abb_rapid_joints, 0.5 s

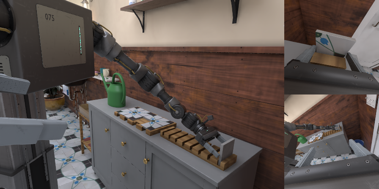R joints -28 63 52 132 -62 38 -97, 345 -348 435, 35 87 -34, 86 -44 -26, 110. L joints 45 33 -84 46 9 22 -115, 702 292 61, 73 -55 -40, -60 -80 0, 99. Torso joints 925. Base. Camera 536 -524 505, -26 94 -24, 96 27 2
T_ROB_R: MoveAbsJ [-27.6,62.5,52.3,131.9,-61.6,38.0,-96.9], vmax, fine, tool0;
T_ROB_R: g_MoveTo 110.0;
T_ROB_L: MoveAbsJ [45.1,33.5,-84.1,46.3,8.8,21.9,-114.9], vmax, fine, tool0;
T_ROB_L: g_MoveTo 99.3;
Set_torso [924.7];
Set_base [0.0,0.0,0.0];

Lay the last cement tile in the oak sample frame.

T_ROB_R: MoveAbsJ [-27.7,62.4,52.4,132.0,-61.7,38.0,-96.9], vmax, fine, tool0;
T_ROB_L: MoveAbsJ [48.9,42.7,-85.8,63.6,3.7,11.7,-114.0], vmax, fine, tool0;
T_ROB_L: g_MoveTo 89.5;
